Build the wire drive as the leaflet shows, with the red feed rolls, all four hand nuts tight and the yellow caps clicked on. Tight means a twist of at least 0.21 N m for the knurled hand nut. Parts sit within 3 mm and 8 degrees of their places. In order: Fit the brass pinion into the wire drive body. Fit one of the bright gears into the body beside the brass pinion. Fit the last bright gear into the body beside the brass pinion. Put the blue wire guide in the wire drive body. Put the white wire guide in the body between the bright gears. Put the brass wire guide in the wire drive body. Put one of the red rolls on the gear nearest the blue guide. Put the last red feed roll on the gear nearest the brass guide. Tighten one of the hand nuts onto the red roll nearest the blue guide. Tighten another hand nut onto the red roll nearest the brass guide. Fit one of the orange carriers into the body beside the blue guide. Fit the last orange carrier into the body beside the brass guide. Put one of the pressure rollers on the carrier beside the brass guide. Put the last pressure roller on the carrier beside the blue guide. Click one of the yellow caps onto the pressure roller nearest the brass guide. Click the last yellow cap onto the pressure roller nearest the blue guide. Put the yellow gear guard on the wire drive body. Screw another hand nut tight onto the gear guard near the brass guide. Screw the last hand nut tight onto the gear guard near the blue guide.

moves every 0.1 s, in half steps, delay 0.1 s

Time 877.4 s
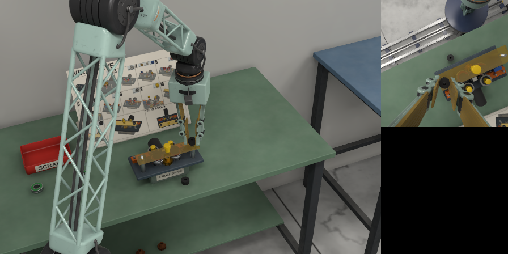C537 R493783609500600500403500523027e451623529

hold
R500500500500500500514
R500500500500500500509
hold
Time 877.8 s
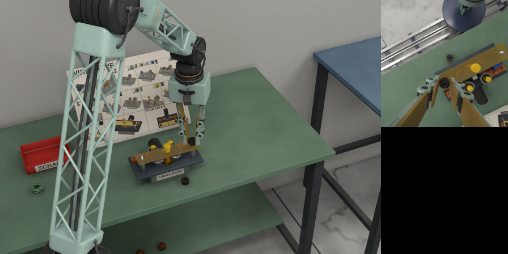C537 R493783609500600500403500524033e451623529

hold
R500500500500498500500
R500500500500472500500
R500500500500438500500
R500500500500420500500
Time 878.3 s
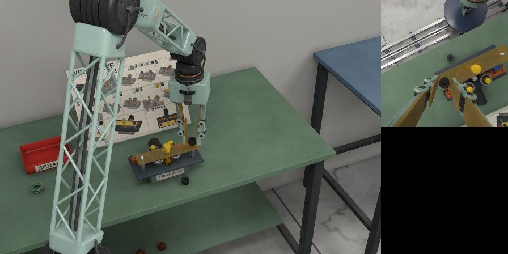C537 R493783609500600500401500516036e451623529

R500500500500418500500
R500500500500418500500
R500500500500416500500
R500500500500416500500
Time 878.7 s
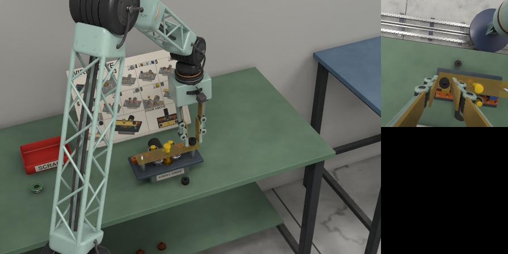C537 R493783609500600500410500457036e451623529

R500500500500418500500
R500500500500418500500
R500500500500418500500
R500500500500418500500
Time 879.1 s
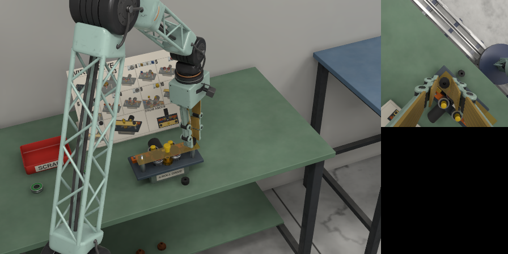C537 R493783609500600500453500412036e451623529

R500500500500418500500
R500500500500416500500
R500500500498416501500
R500500500500418500500
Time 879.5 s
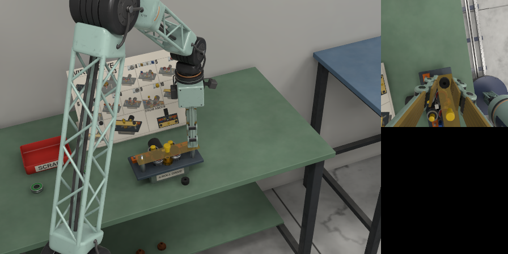C537 R493783609500600500514500401036e451623529

R500502500500418500500
R500500500500418500500
R501500502500418500500
R500500500500418500500
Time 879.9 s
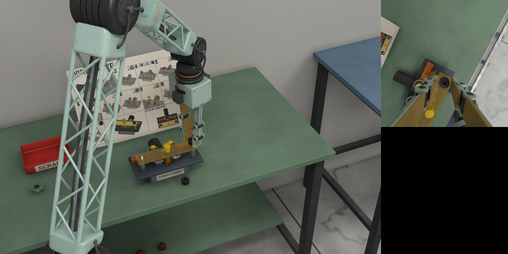C537 R493783609500600500569500428036e451623529

R500500500500416500500
R500500500500418500500
R500500500500418500500
R500500500500418500500
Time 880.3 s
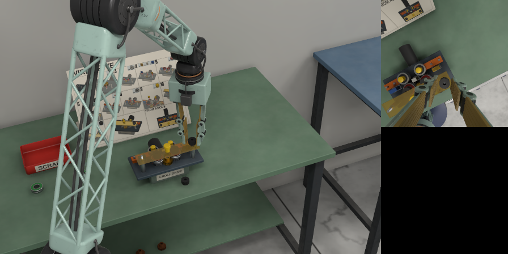C537 R493783609500600500598500482036e451623529

R500500500500416500500
R500500500500416500500
R500500500500418500500
R500500500500418500500
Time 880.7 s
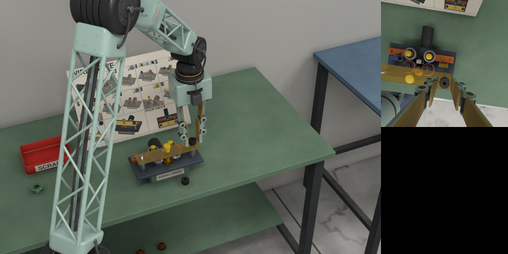C537 R493783609500600500590500544036e451623529

R500500500500418500500
R500500500500418500500
R500500500500418500500
R500500500502418499500
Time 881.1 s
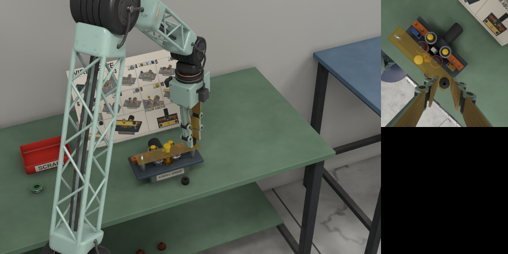C537 R493783609500600499547501588036e451623529

R500500500500418500500
R500500500500418500500
R500500500500416500500
R499500498500418500500
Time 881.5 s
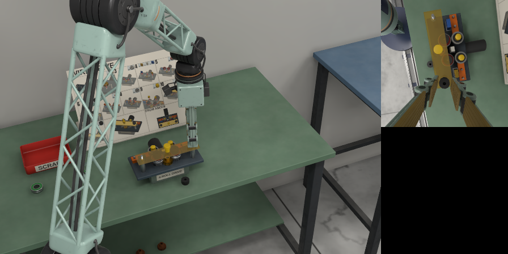C537 R493783610500600500486500599036e451623529

R500500500500420500500
R500500500500446500500
R500500500500478500500
hold
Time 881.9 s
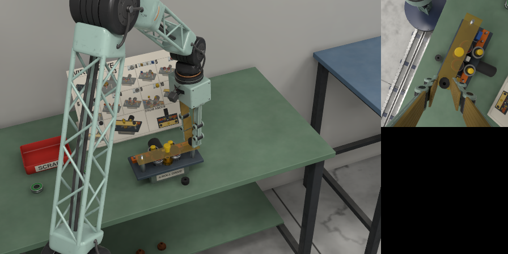C537 R493783609500600500437500578036e451623529

R500500500500502500464
hold
hold
hold
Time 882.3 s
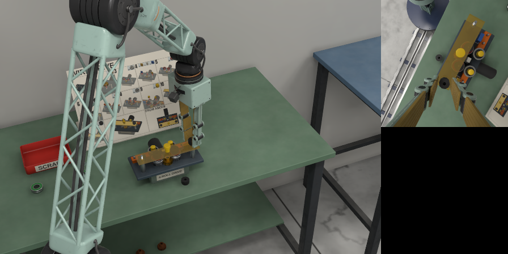C537 R493783609500600500436500577036e451623529

hold
hold
R500500500500502500500
R500500500500528500500
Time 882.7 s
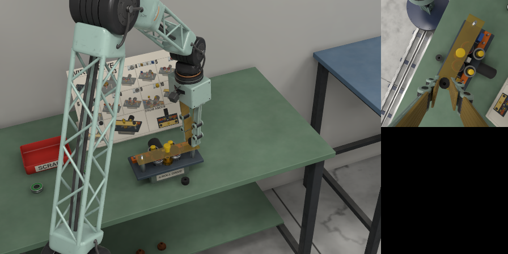C537 R493783609500600500436500577027e451623529

R500500500500562500500
R500500500500578500500
R500500500500582500500
R500500500500582500500
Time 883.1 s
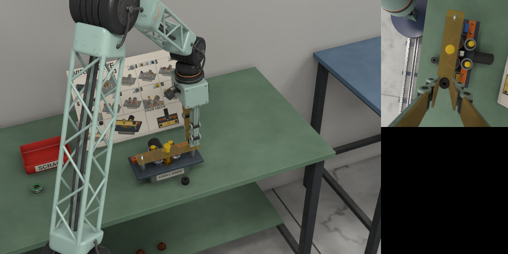C537 R493783609500600500469500595027e451623529

R500500500500582500500
R500500500500582500500
R500500500500582500500
R500500500500584500500
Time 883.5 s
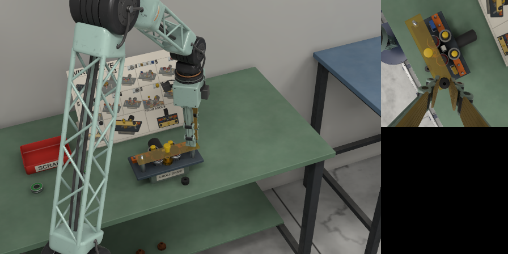C537 R493783609500600500530500595027e451623529

R500500500500582500500
R500500500500582500500
R500500500500582500500
R500500500500584500500
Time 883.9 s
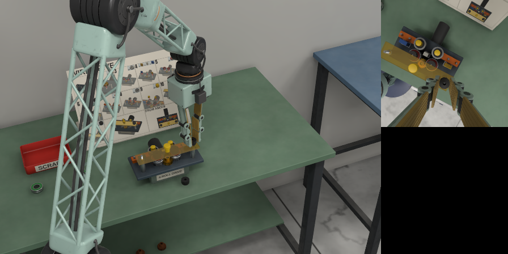C537 R493783609500600500580500559027e451623529

R500500500500584500500
R500500500500582500500
R499500498500582500500
R499500498500584500500
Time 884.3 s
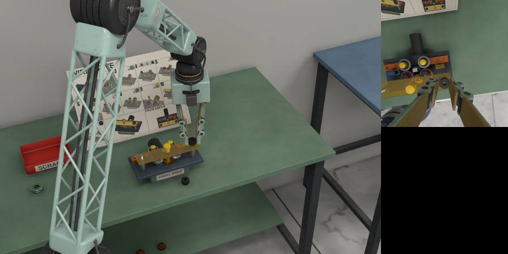C537 R493783610500600500600500501027e451623529

R499500498500582500500
R499500498500582500500
R499500498500582500500
R500500500500584500500
